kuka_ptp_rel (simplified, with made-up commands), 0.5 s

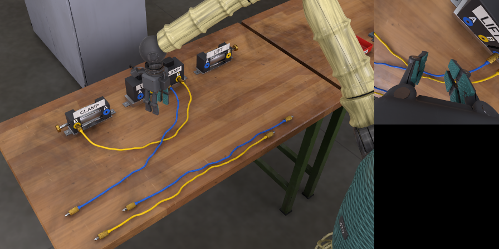R joints 150 33 1 97 -35 -55 37, 729 -487 88, -1 0 -100, -52 -85 1, 50. Torso joints 508. Camera 617 561 1069, 0 -69 -72, -100 -1 1

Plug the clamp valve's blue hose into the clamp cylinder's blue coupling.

PTP_REL {A1 -9.14, A2 -5.70, A3 13.56, A4 -6.08, A5 -0.39, A6 -2.90, A7 -13.46}
